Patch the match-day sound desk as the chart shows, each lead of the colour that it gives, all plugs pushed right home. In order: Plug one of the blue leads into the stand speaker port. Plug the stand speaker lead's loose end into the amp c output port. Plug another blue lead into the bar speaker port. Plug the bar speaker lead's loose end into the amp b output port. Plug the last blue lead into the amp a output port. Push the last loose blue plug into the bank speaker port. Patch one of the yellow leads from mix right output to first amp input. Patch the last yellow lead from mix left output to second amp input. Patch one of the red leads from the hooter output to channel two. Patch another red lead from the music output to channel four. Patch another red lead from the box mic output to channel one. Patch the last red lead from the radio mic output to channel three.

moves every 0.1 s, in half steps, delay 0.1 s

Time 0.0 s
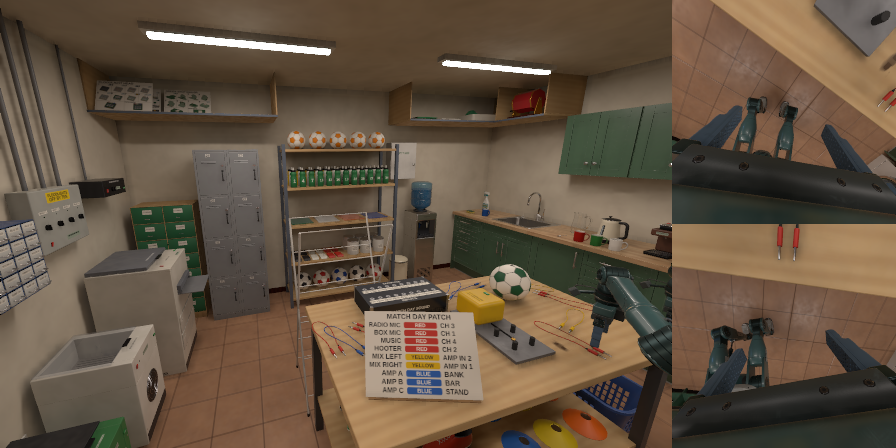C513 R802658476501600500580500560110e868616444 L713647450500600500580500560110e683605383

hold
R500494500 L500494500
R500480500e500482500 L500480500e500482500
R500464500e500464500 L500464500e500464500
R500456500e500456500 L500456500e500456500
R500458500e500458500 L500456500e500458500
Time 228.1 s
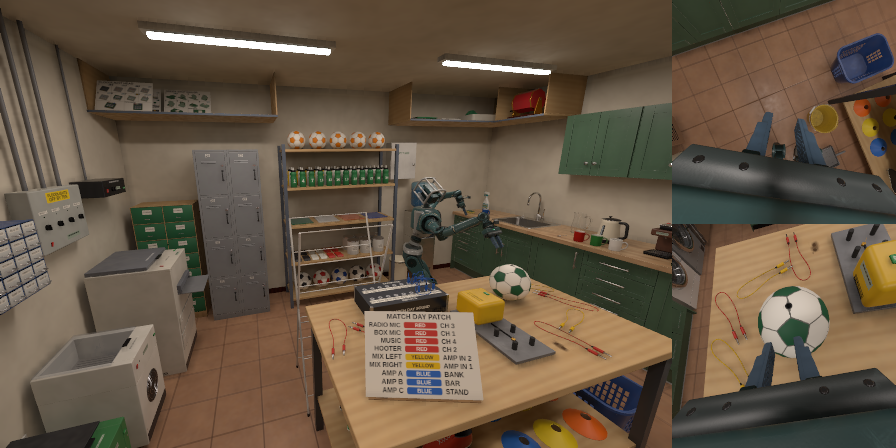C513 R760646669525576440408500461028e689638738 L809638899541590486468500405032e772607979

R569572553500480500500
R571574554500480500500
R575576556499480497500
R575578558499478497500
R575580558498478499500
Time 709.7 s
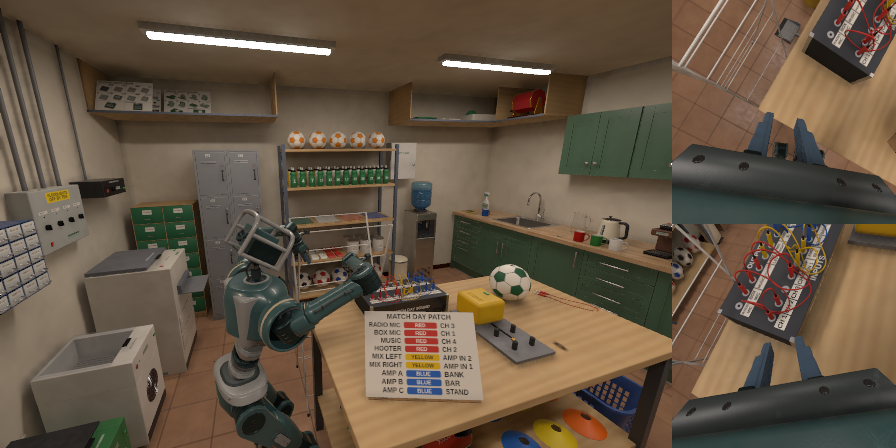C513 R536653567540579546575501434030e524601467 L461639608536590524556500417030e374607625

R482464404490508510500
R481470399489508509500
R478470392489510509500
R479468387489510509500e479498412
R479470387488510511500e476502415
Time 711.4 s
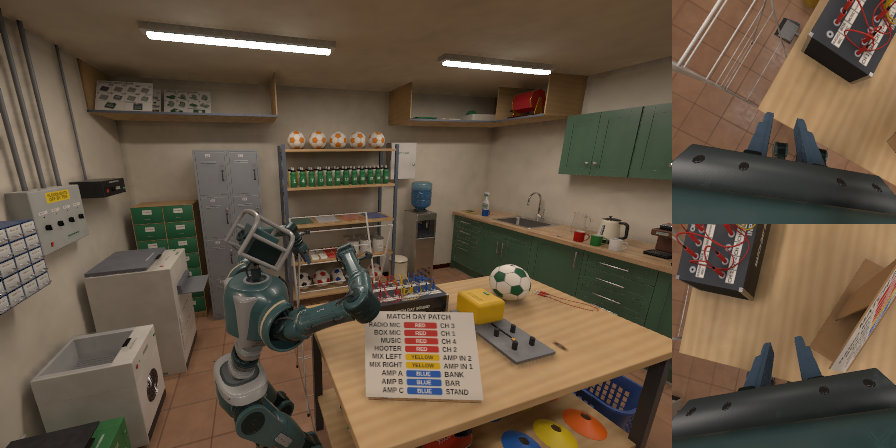C513 R528639519533590528565500424030e517601429 L462639607536590524555500417030e376607624

B496487493
B496484492
B495481490
B495478489
B494475487
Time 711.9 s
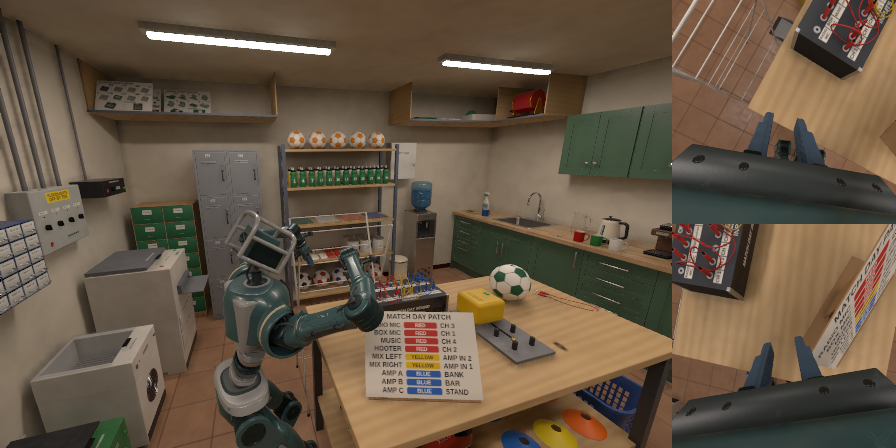C513 R531639507534590527563500422030e518601416 L468639597537590523553500415030e383607616

B493473486
B492471485
B492470485
B491468484
B491466482
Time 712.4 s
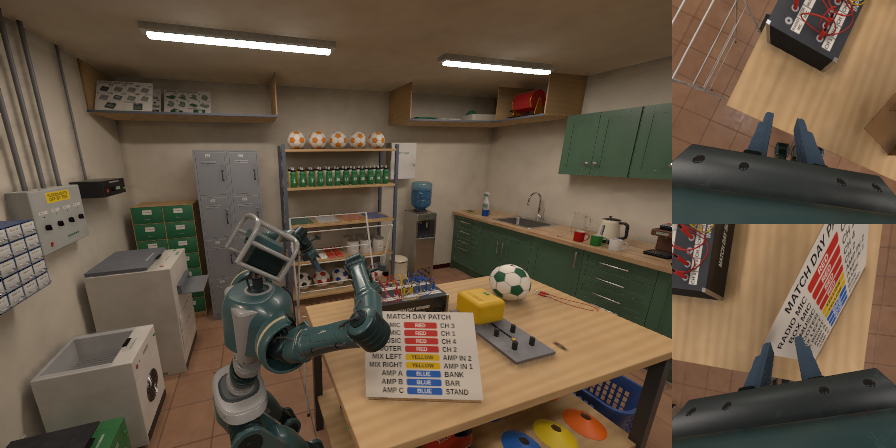C513 R536638485535590526558500419030e518601394 L479639578538590521548500412030e395607601

B491465481
B490464481
B490463481
B490462481
B490461480
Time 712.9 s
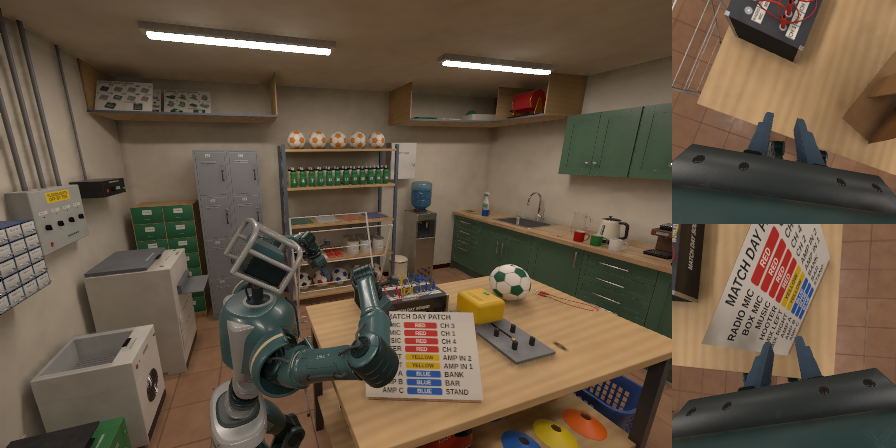C513 R541638457537590523552500415030e517601367 L491639554540590518541500409030e409607583

B490462480
B489462480
B489462481
B490462481
B491463481
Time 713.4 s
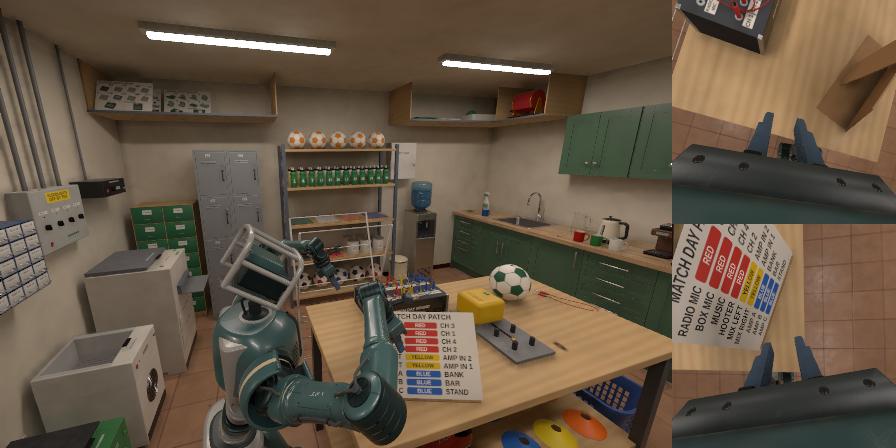C513 R545638426539590520546500411030e513601338 L501639527541590515534500406030e422607562

B491464481
B491466482
B491467483
B491469484
B492471485
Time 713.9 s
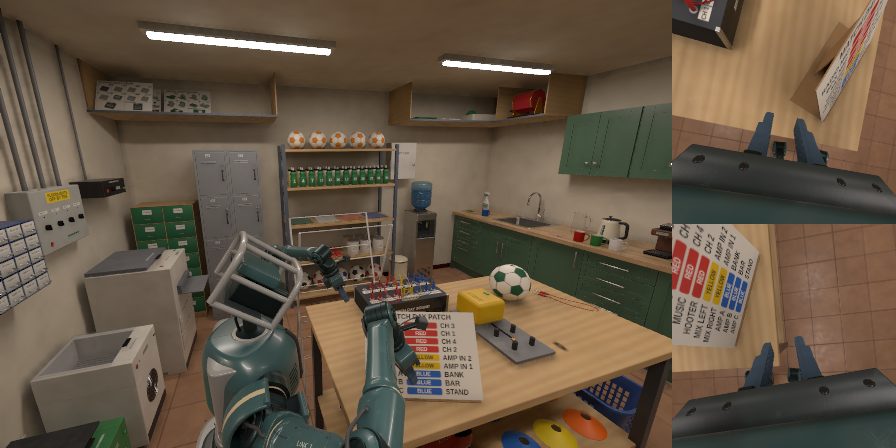C513 R546639398540590517539500408030e508601314 L509638502542590512528500404030e433607543

B493473486
B494476488
B494478489
B495480490
B496483491
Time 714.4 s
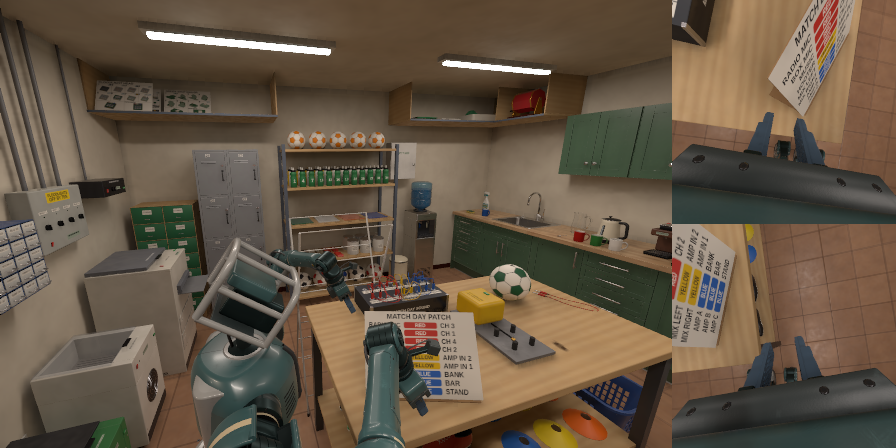C513 R545639378541590515535500406030e503601296 L514639484542590510523500403030e439607529

B496486492
B497489494
B498492496
B499495498
hold
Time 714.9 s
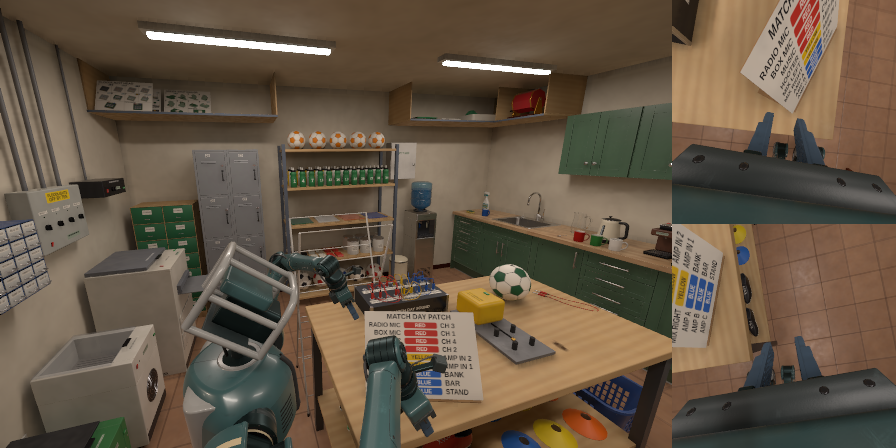C513 R544639369541590514533500405030e501601289 L516638475543590509521500402030e442607523

B500498499
B501495499
B503490500
B504486500
B505482499
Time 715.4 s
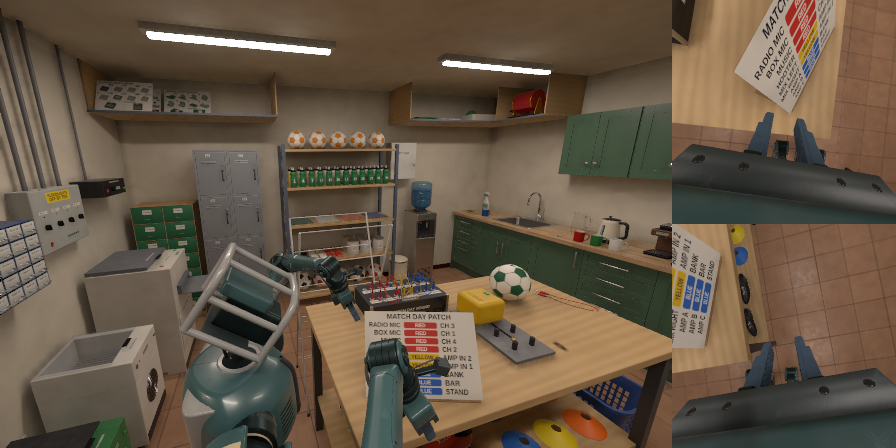C513 R546638366541590514532500405030e503601286 L517639472543590509521500402030e444607519

B506479499
B507476499
B507474499
B508471499
B509468499
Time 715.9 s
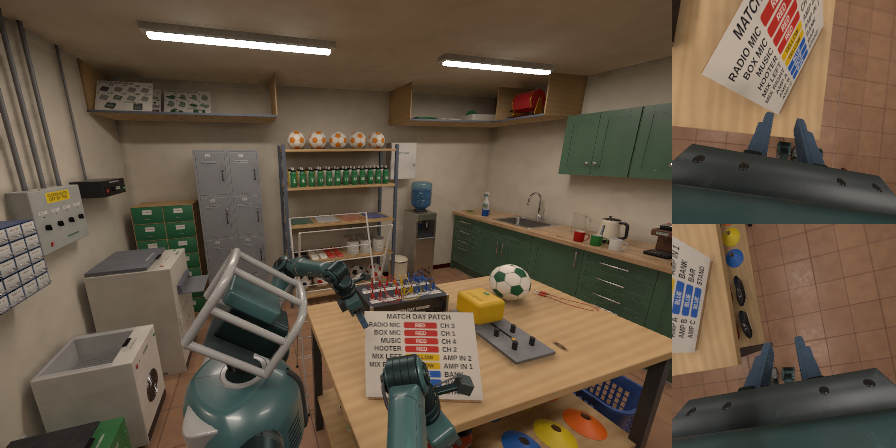C513 R552639354541590514532500405030e509601273 L524639460543590508520500402030e451607507

B510466499
B510464499
B510464499
B511463499
B511463499
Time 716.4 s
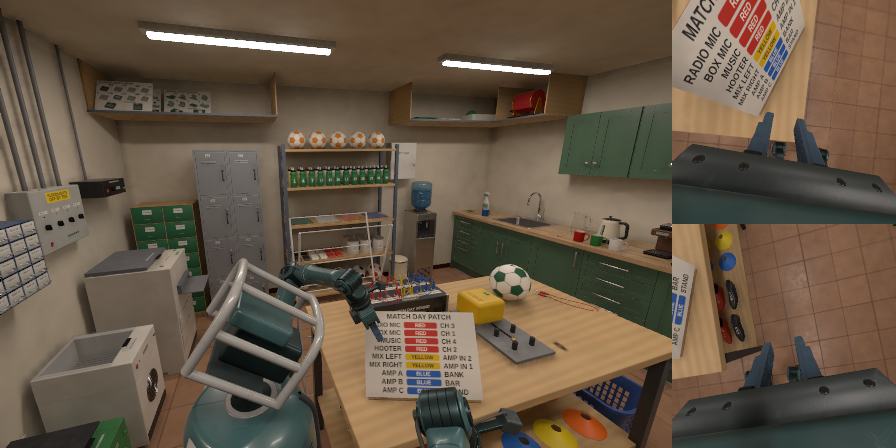C513 R561639336541590514532500405030e519601254 L534639442543590508520500402030e461607489

B511462499
B510463499
B510465499
B509466499
B509468499
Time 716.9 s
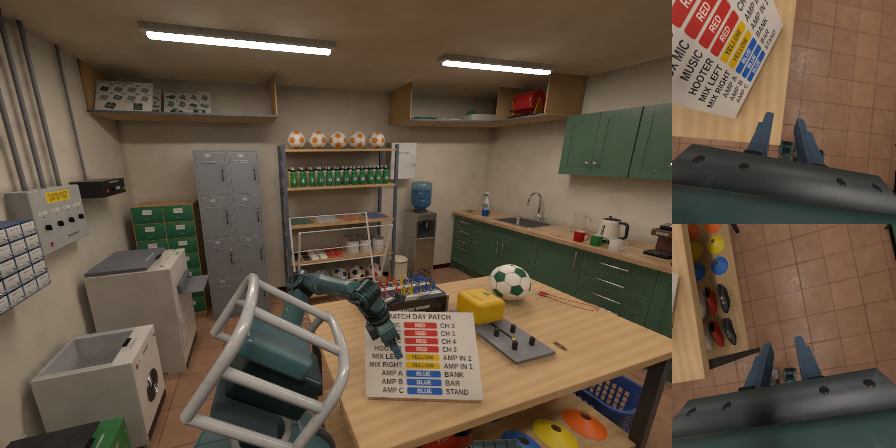C513 R571639316541590514531500405030e528601236 L544638423543590508519500402030e472607470

B509470499
B508472499
B507475499
B506479499
B505483499
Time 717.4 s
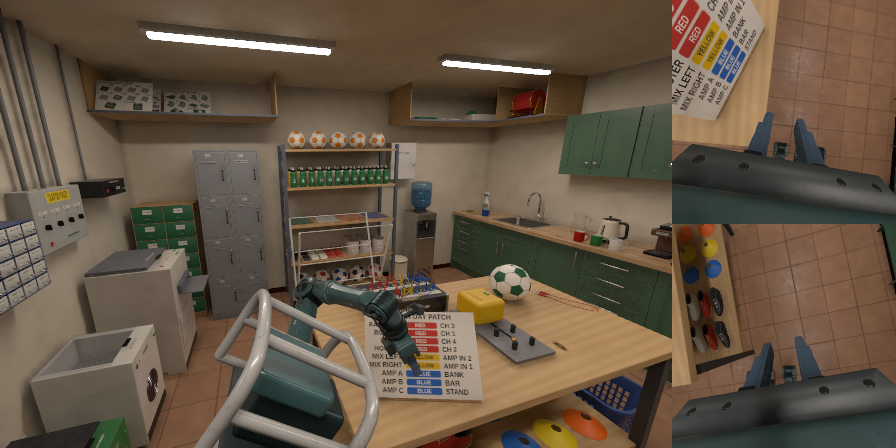C513 R579639302541590514531500405030e535601222 L552638408543590508519500402030e479607456

B504486500
B503489500
B502493500
hold
B504499500
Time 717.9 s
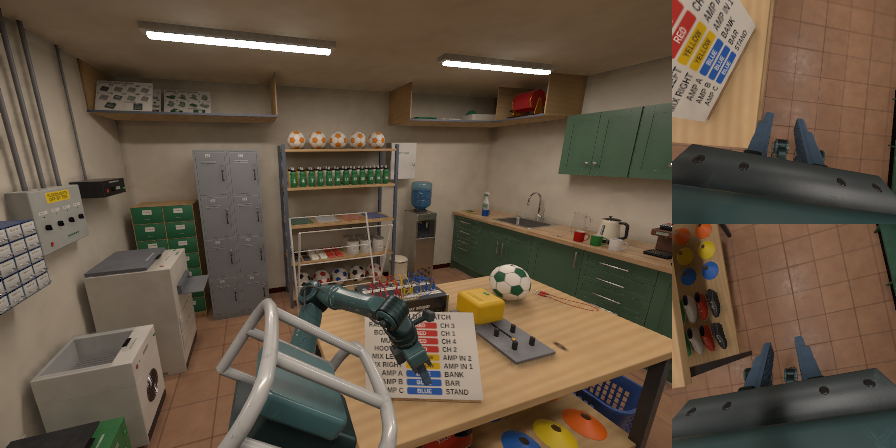C513 R582639296541590514531500405030e537601217 L555638402543590508519500402030e482607452

B511498501
B520496502
B529494503
B537492503
B543491504
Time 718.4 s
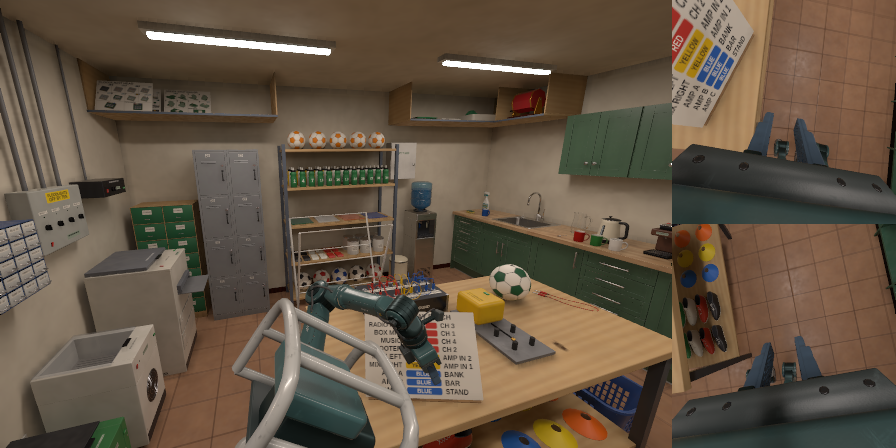C513 R592638297542590514531500405030e551601218 L565638403543590508520500402030e494607452

B549490505
B554489506
B558488506
B563487506
B565487506
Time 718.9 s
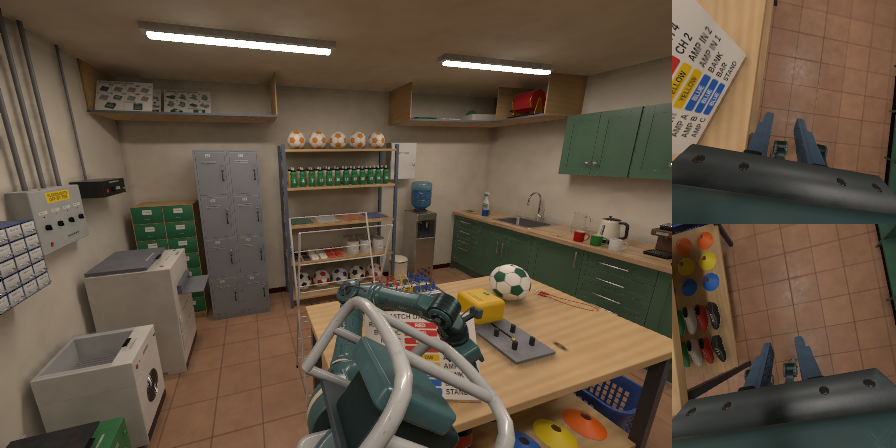C513 R623638300541590515533500406030e584601220 L593638405543590509522500402030e522607453

B567486506
B567486507
B567487507
B565487506
B563487506
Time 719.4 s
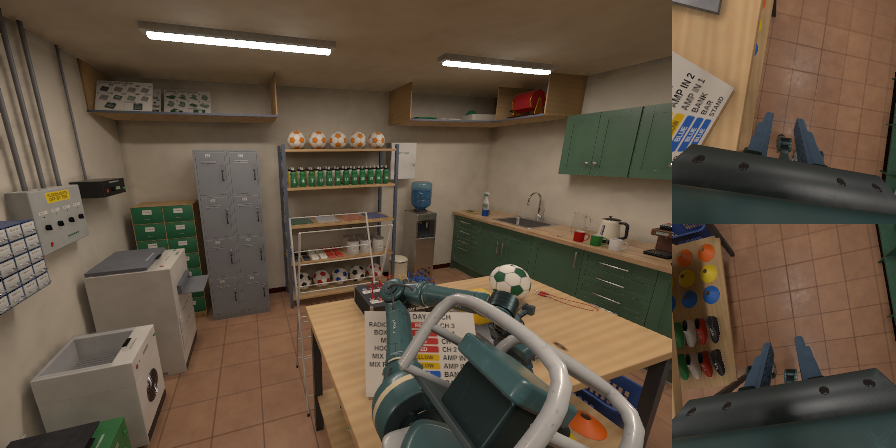C513 R661639304541590516536500407030e625601223 L629639409542590510524500403030e557607455

B559488506
B554489505
B549490505
B544491505
B536493504
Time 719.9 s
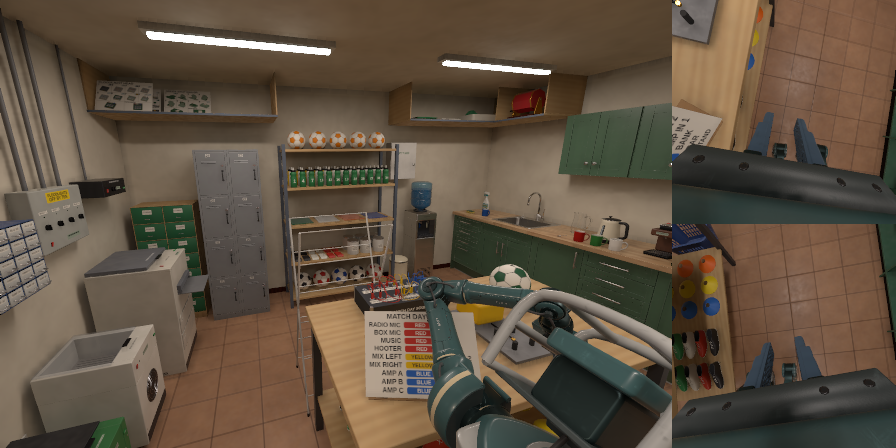C513 R693639308540590516538500407030e657601227 L659639413542590511526500403030e584607457

B529494503
B521496502
B513497501
B506499500
B505499501
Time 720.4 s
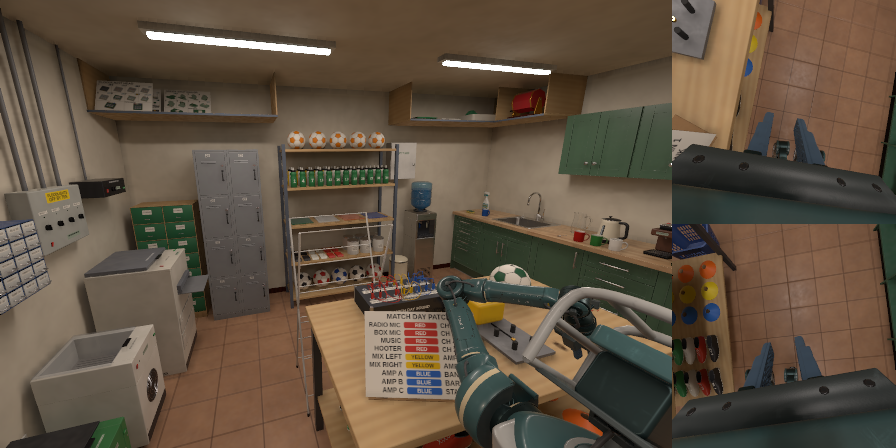C513 R706639310540590517539500408030e668601228 L671639414542590511527500404030e594607457

B510499503
B519497505
B528496508
B536495510
B542495511
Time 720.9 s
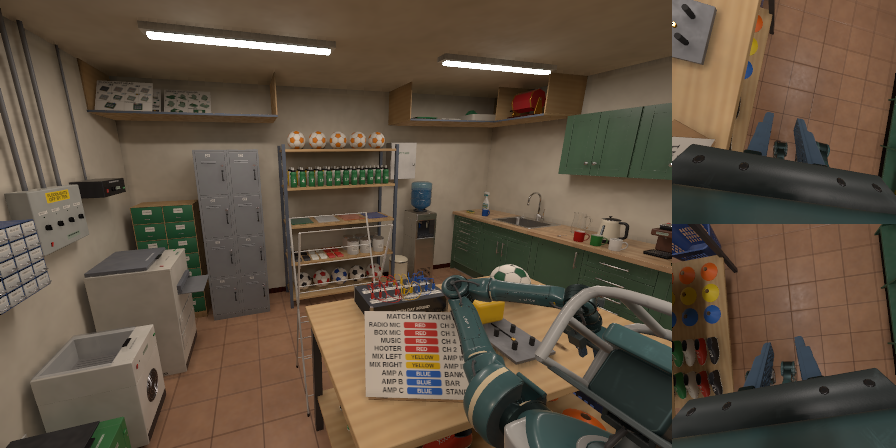C513 R716638314540590518540500408030e682601232 L678638417542590512529500404030e602607459

B548494513
B553493515
B558493516
B562492517
B565492518
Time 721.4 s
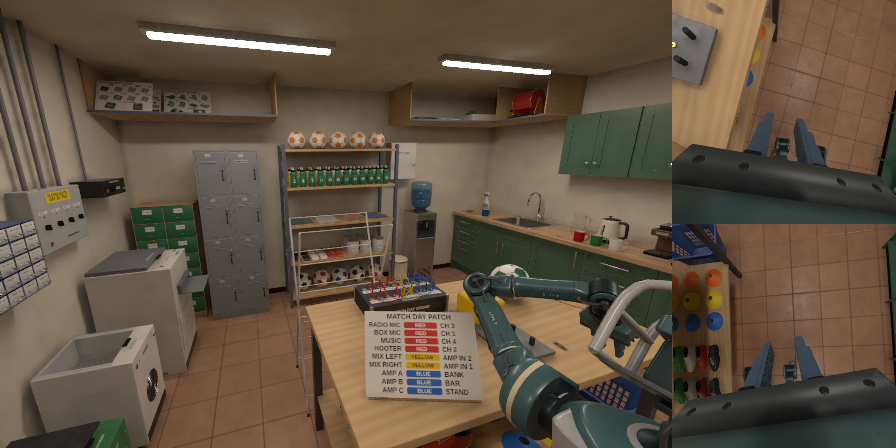C513 R745638326539590520545500411030e718601242 L702638427541590515534500406030e625607465

B567492519
B568492519
B569491519
B568491519
B566492518
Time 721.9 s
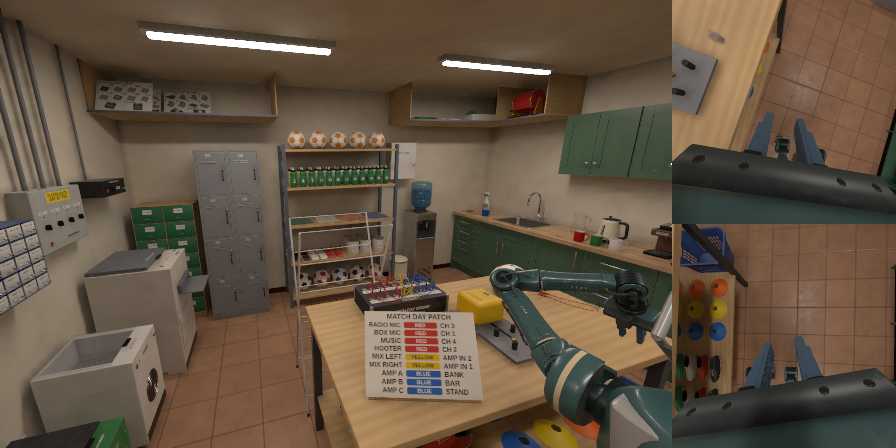C513 R783638344537590523552500414030e761601259 L732639442540590518541500409030e652607474

B564493518
B561493517
B557493516
B552493514
B547494513
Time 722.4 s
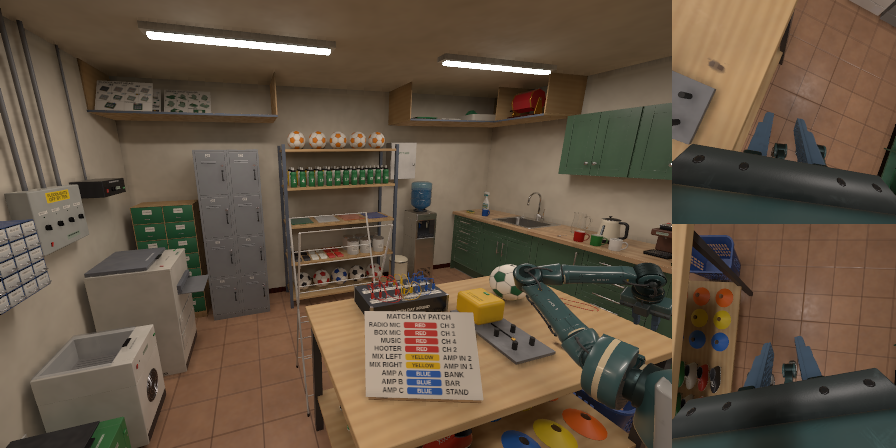C513 R815639363536590525557500418030e798601276 L758639457538590520547500412030e676607484

B541494511
B534495509
B526497507
B519498506
B511498504
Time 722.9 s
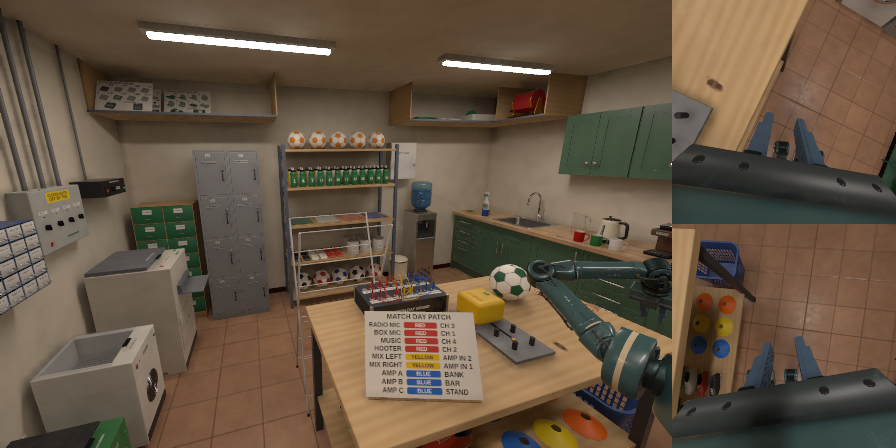C513 R833639374535590526560500420030e817601286 L773639466538590521550500413030e688607489

hold
hold
hold
hold
hold
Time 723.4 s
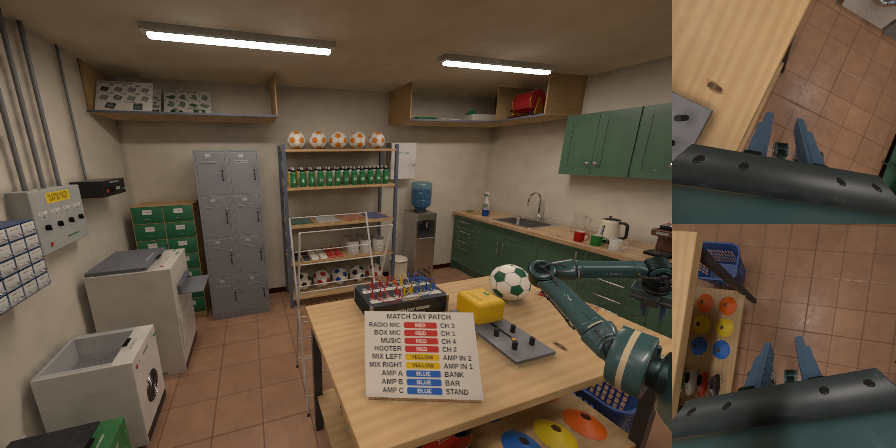C513 R834638375535590526561500420030e818601286 L774638467538590522550500414030e688607489

hold
hold
hold
B503500501
B509499503
B516497505
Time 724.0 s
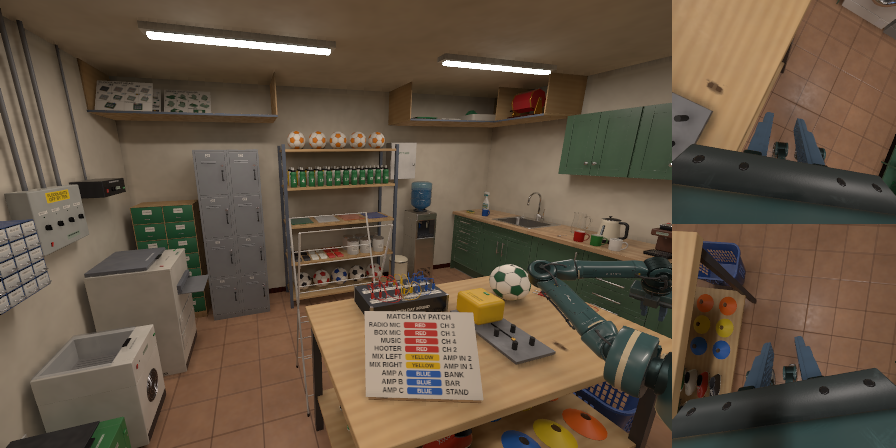C513 R835638376535590527561500421030e820601287 L774638467538590522550500414030e689607490

B525496507
B533496509
B540495512
B546494514
B551493515
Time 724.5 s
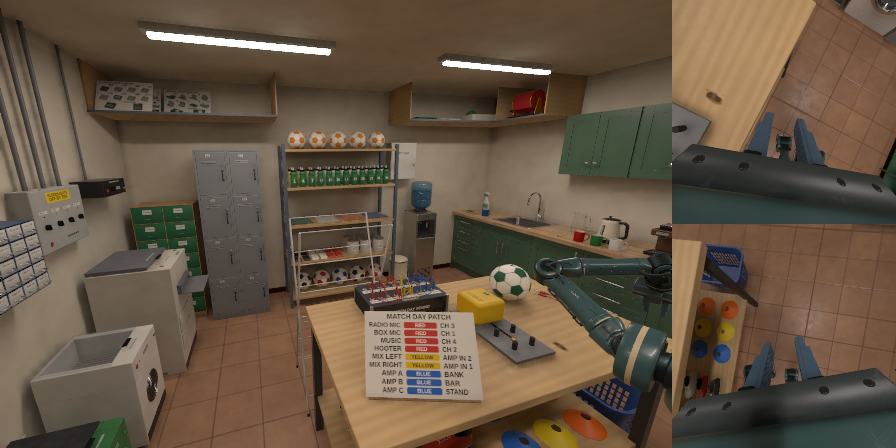C513 R850638387534590528564500423030e841601299 L786638476537590523554500416030e702607496

B556492516
B560492518
B563492519
B566492520
B568491520
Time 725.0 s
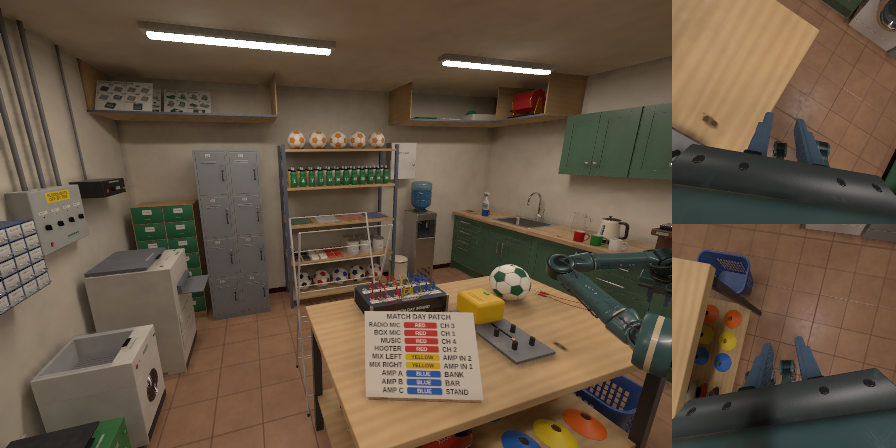C513 R879638409532590530569500427030e876601322 L809639494535590526559500419030e724607509

B570491521
B569491520
B568492520
B565492520
B561492519
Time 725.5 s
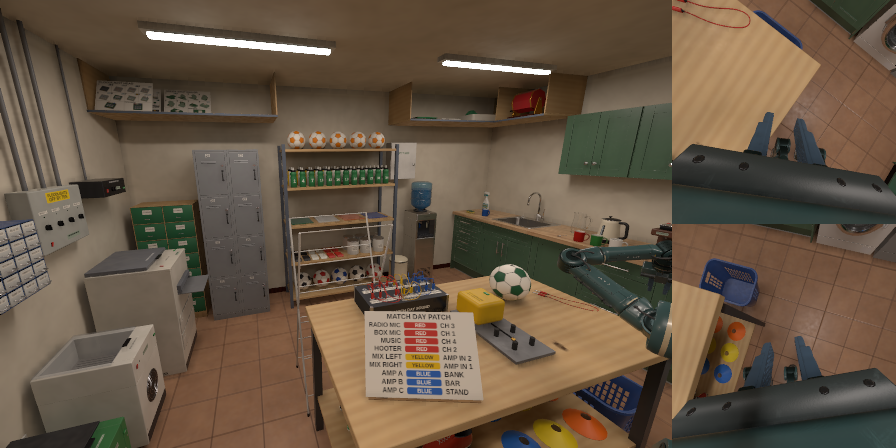C513 R909639438529590532574500433030e913601350 L833639517533590528565500424030e747607525

B558492517
B554493515
B548494514
B541494513
B534495511
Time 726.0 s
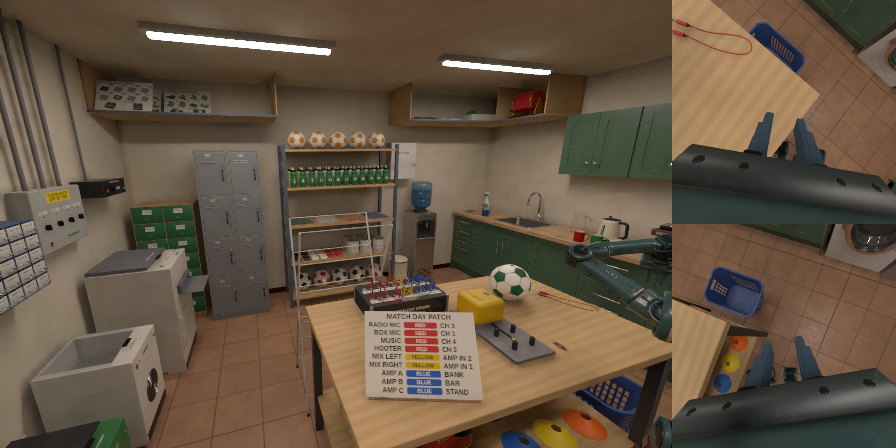C513 R932639463527590534578500438030e940601374 L851639537531590530570500428030e764607538

B528496508
B521497506
B513498504
hold
hold
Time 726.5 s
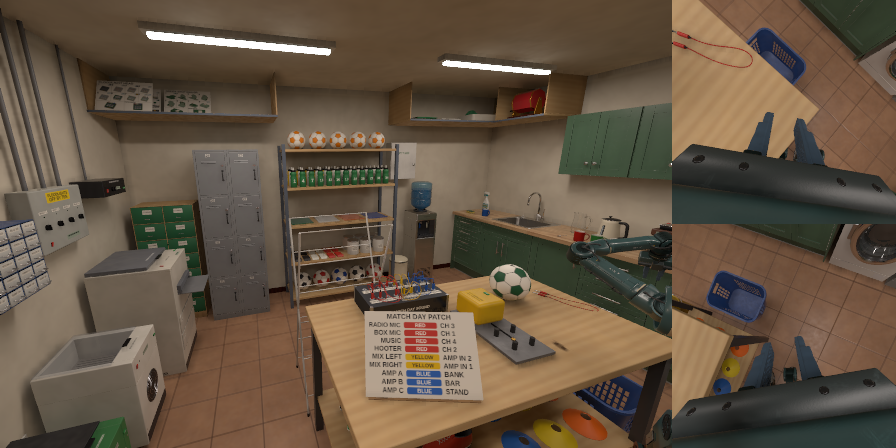C513 R941639473526590535580500440030e949601382 L858639545530590531572500430030e769607543

hold
hold
hold
hold
hold
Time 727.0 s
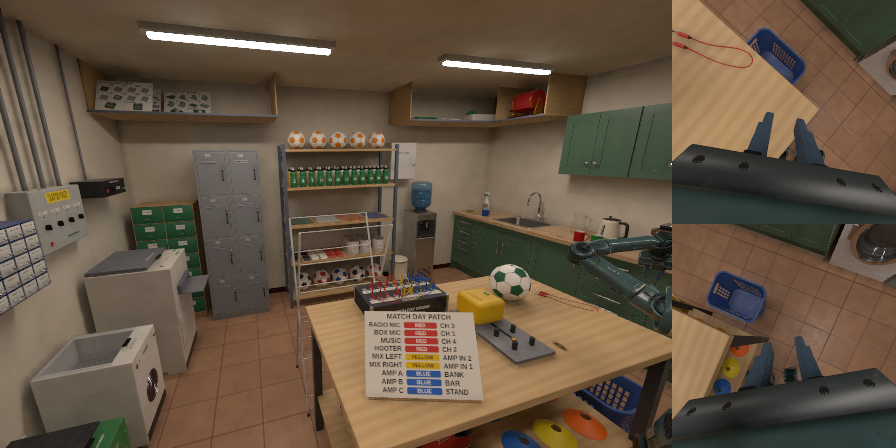C513 R940639472526590535580500440030e949601382 L858639544530590531572500430030e769607543

L497504508499488499503
L494510517496476496500
L491516528490460493500
L488520536488446490500
L486522543489436488500
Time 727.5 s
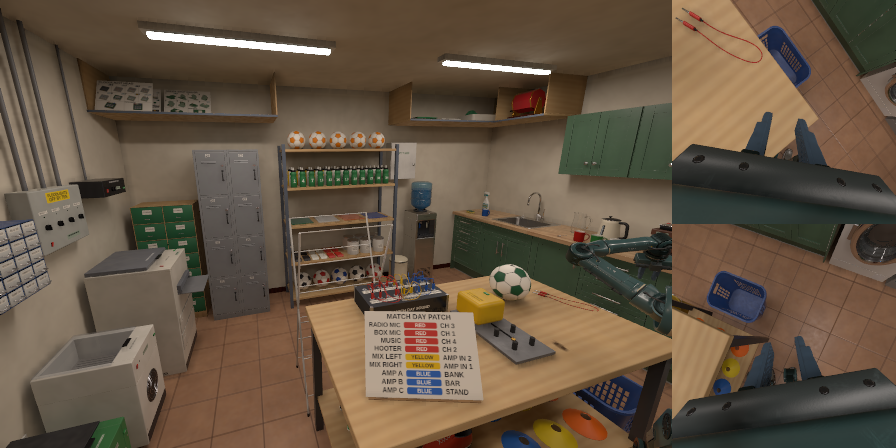C513 R940638472526590535580500440030e949601382 L856642550526591534589492454033e769609544

L483526546490430487500e497502500
L482526548489428486500
L482524548491426484500
L484526548493426484500
L484526548498428483500
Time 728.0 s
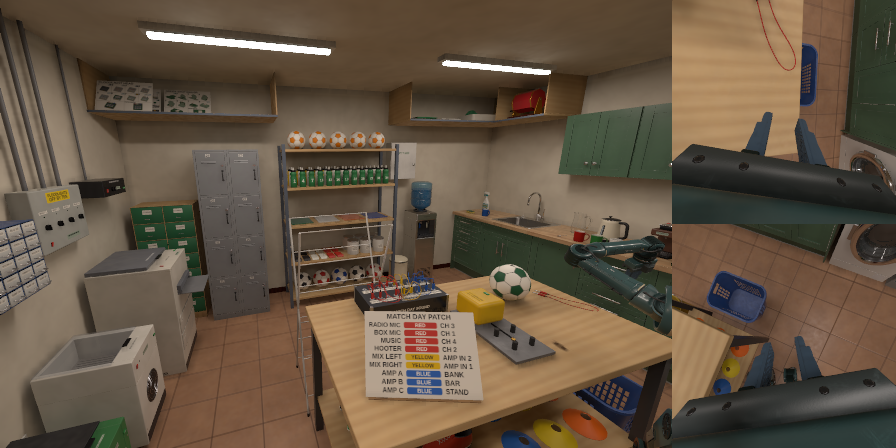C513 R940639472526590535580500440030e949601382 L851649563514591539595477522033e769611545

L484524545499432484500e503502503
L483524543501432483500e504500502
L484524545502430482500e506500503
L483524546503430480500
L483524546505432479500
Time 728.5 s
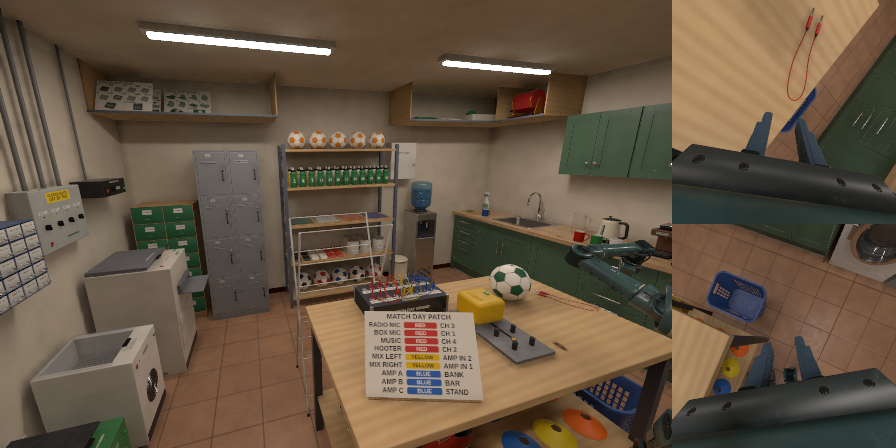C513 R940638472526590535580500440030e949601382 L846656576501590544555463574033e771612546

L483524546505432479500
L483524546508432479500
L484524545511434479500
L485522542511436479500
L485522542512436478500
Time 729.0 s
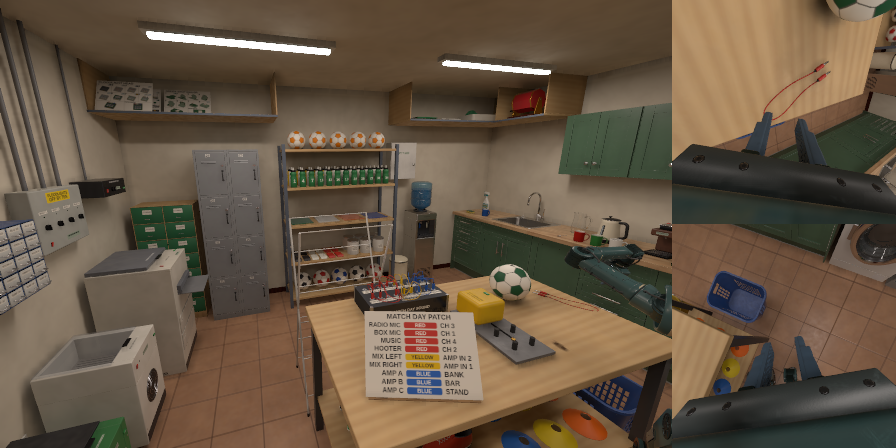C513 R940639472526590535580500440030e949601382 L842662589490587548492452587033e774614548

L484524545515434478500
L483524546516434476500
L484522545519434477500
L484522545519434477500
L484522545521436475500
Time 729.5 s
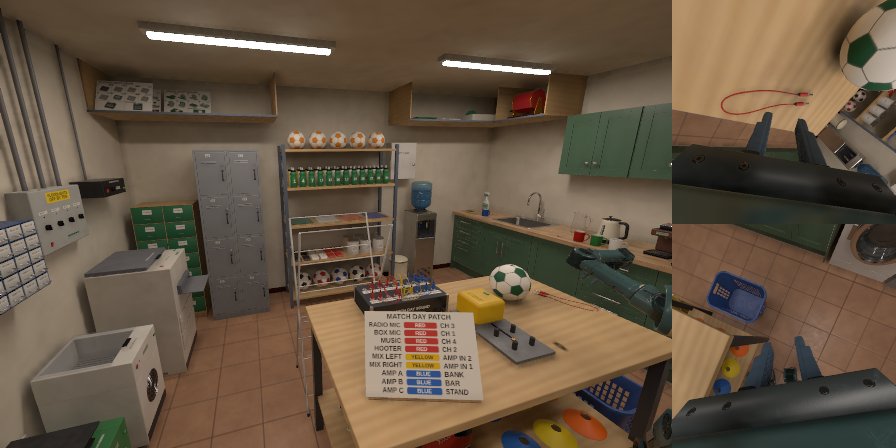C513 R940638472526590535580500440030e949601382 L838669601478583551434449555033e778617551

L484522545523438475500
L483522543525440477500
L483522543525442477500
L483522543528442474500
L484524545531440474500
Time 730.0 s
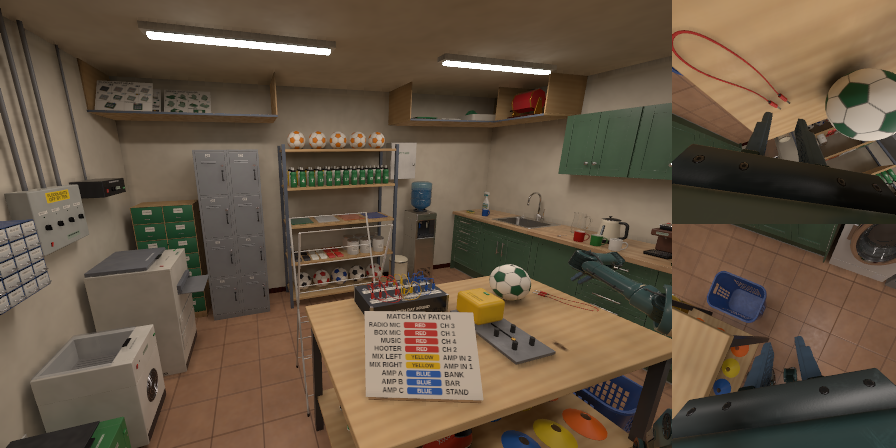C513 R940639472526590535580500440030e949601382 L833675614467578553407463496033e784621553

L483524546532438473500
L484524548533440471500
L484528548532446476500e532516508
L486536549528456480500e534516507
L491550549519472485500
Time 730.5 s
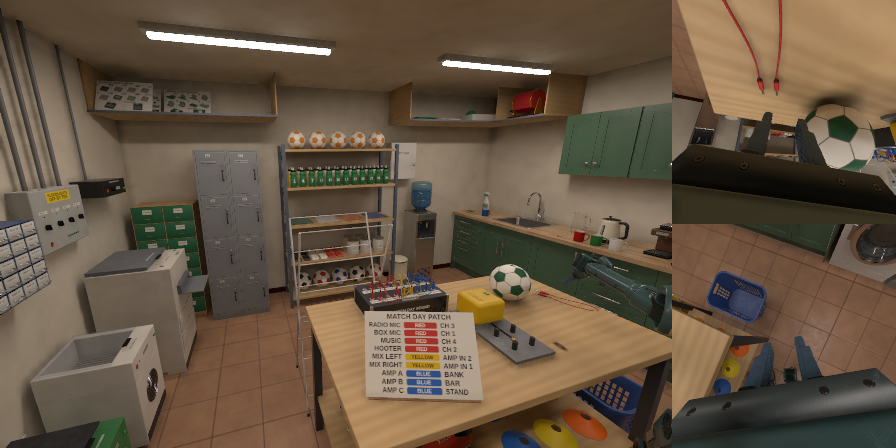C513 R940638472526590535580500440030e949601382 L829683627456572554419495442033e792626556

L494560547510486493500
L500556535
L502544523501500499500
L502522511
hold
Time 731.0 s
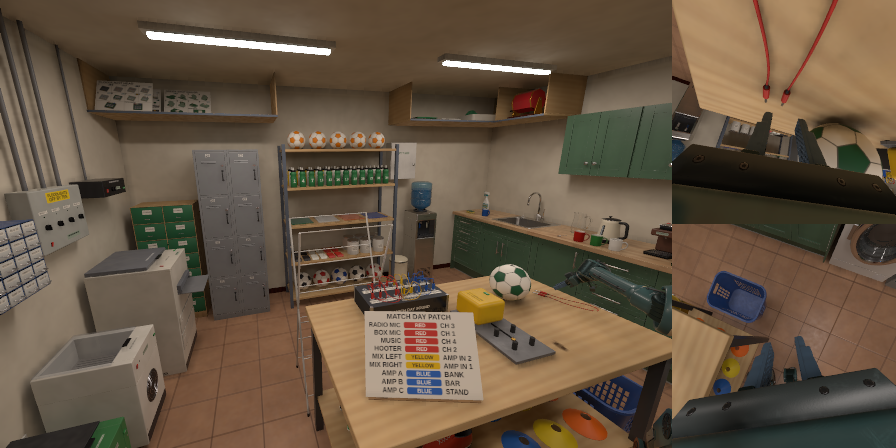C513 R940639472526590535580500440030e949601382 L828696636455571555423500436033e800634557

L500500500
hold
hold
hold
L493508507
L485518517
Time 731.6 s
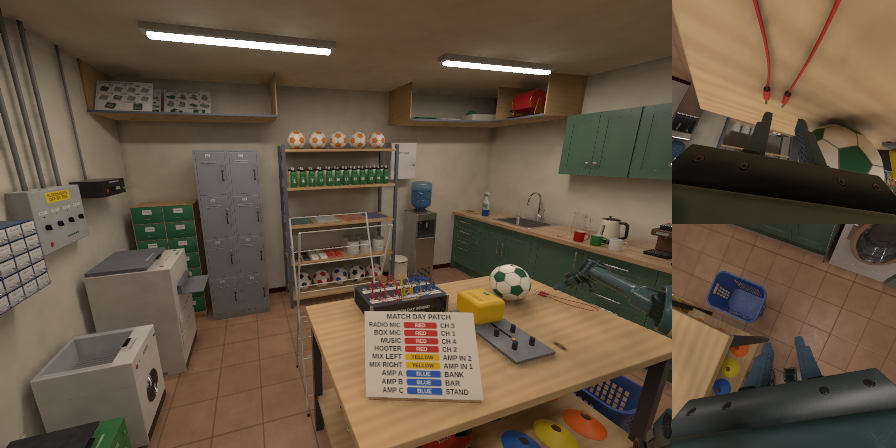C513 R940639472526590535580500440030e949601382 L828696636455571555423500437033e800634557

L477530525
L471536530
L468538533
L471538533
L479534525
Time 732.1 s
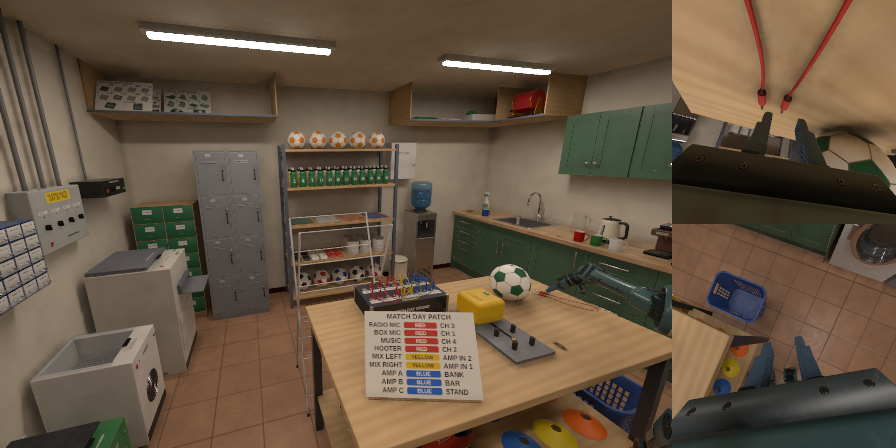C513 R940638472526590535580500440030e949601382 L821705644455571555423500436033e803642557

L487530515500502500500
L493524507
L497520503
L499516501
L499512501
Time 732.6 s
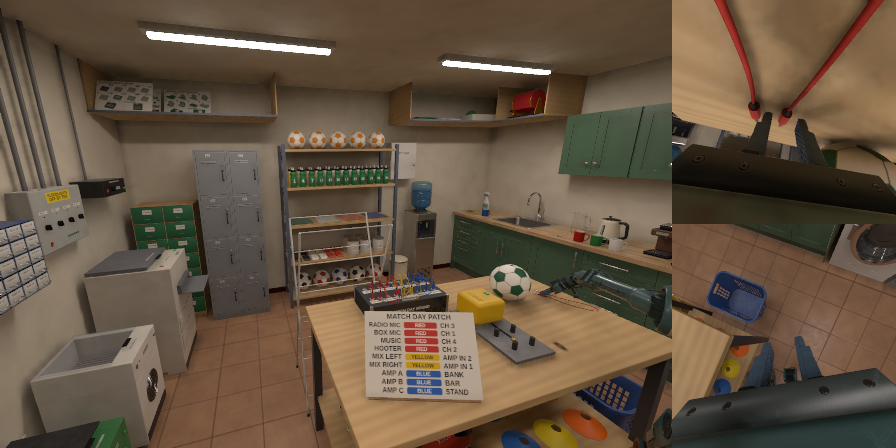C513 R940639472526590535580500440030e949601382 L818712647456571555422500437033e806647557

hold
hold
hold
L500506500499500501467
hold
hold
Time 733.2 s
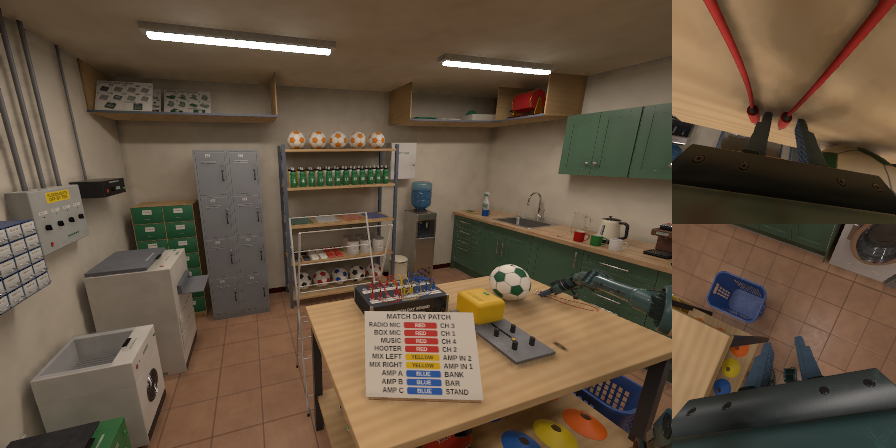C513 R940639472526590535580500440030e949601382 L819713647456571555422500437025e807647557

hold
hold
hold
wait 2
L494500497
L495490494
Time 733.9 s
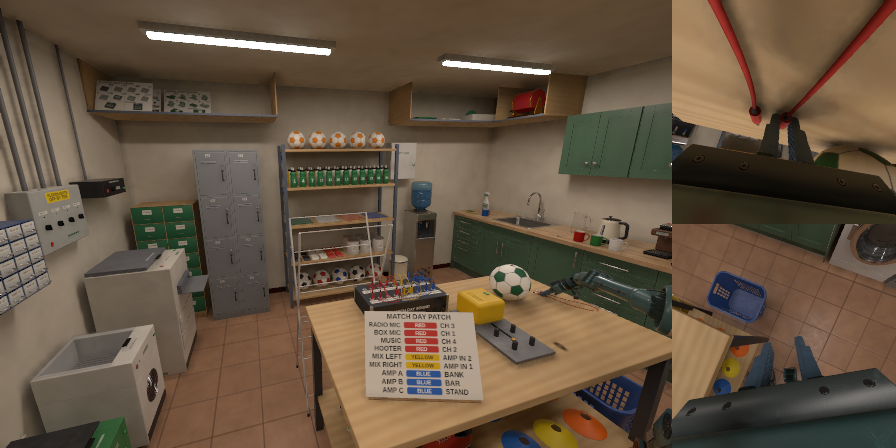C513 R940639472526590535580500440030e949601382 L819713647456571555422500437013e806647557

L496474493
L499460493
L500450489497504503500
L502442484491512505500
L505436482486524511500
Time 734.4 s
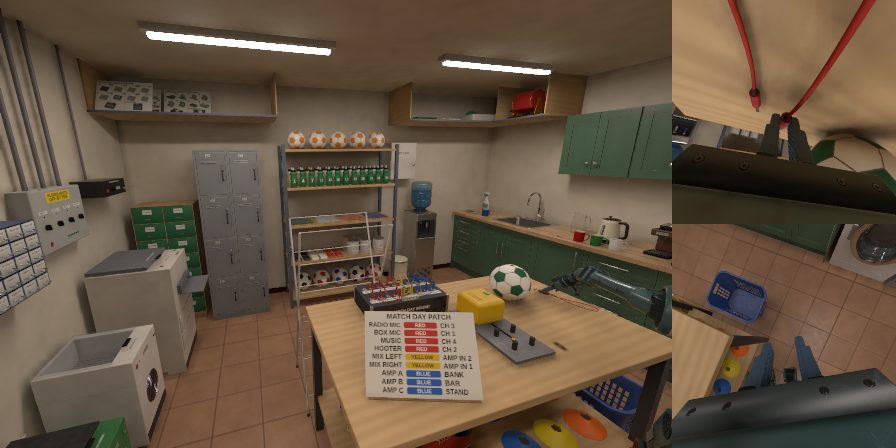C513 R940639472526590535580500440030e949601382 L818703644456571555420497439013e799638557

L506438478480534516500
L511440473474544522500
L515442472470554523500e465456492
L515444472471556525500
L512446472471556525500
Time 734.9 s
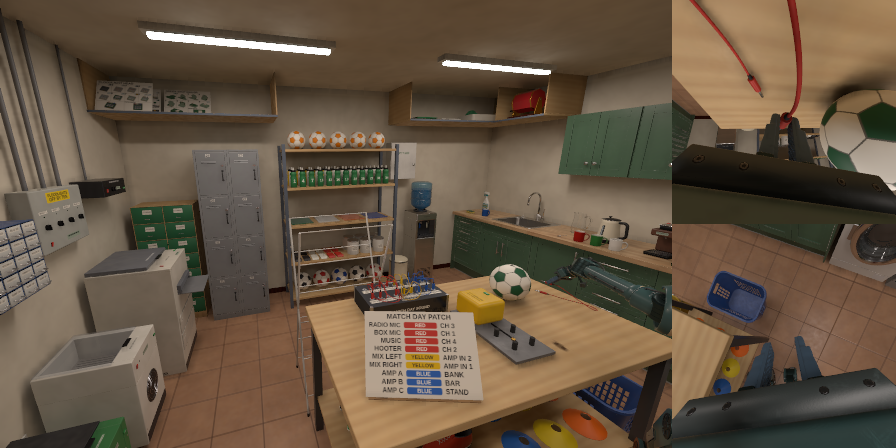C513 R940639472526590535580500440030e949601382 L821686638465576555406472479013e788627555

L512446472472558526500
L514444474475560526500
L515444472475562526500
L515444469475564526500
L514442471478566526500
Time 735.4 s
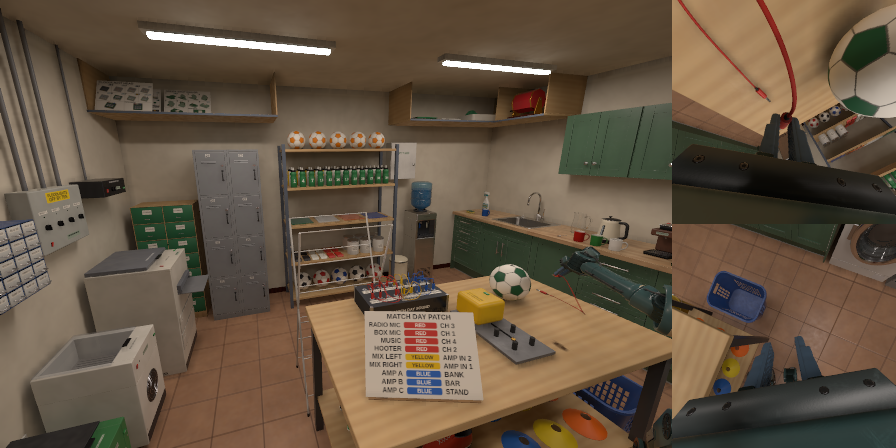C513 R940638472526590535580500440030e949601382 L825670630476581553422451540013e779621552

L515440472479566525500
L514442471482566525500
L515442469485568525500e483478488
L515444469487566524500
L514442471487566524500
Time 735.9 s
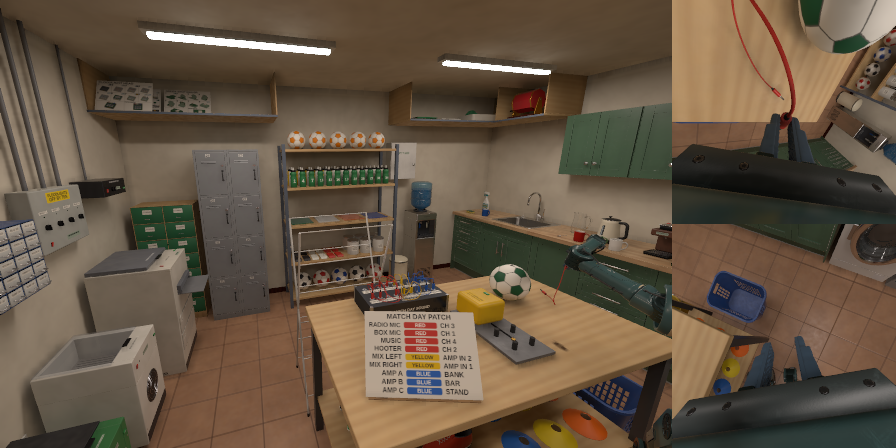C513 R940638472526590535580500440030e949601382 L829654621489586550476448582013e774616549

L515442472488568522500
L515442472491570522500
L515442469494572522500
L515442467495572524500
L517446462496572523500e496480490
